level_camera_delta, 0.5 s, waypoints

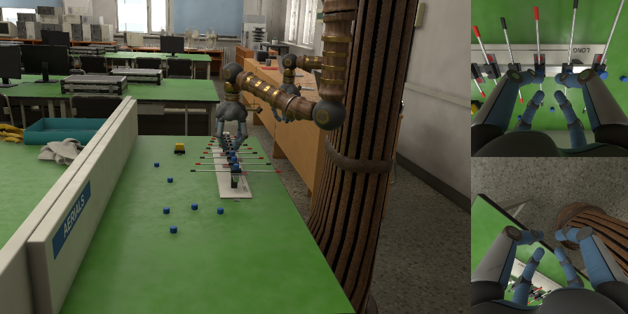R 275 460 2046, 0 100 0, 10 0 -99, 39, tips 0 -29 179, 29 0 179, 0 29 179, -29 0 179. L -1 470 1572, 0 100 0, 78 0 -63, 38, tips 0 29 178, 29 0 178, 0 -29 179, -28 0 178. Base. Camera 624, 1 31 95, 100 -4 0

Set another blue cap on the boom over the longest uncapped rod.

R500500500500500500501t500500500i500500500m500500500r500500500 L432511314500500500501t500500500i500500500m500500500r500500500 B500500500
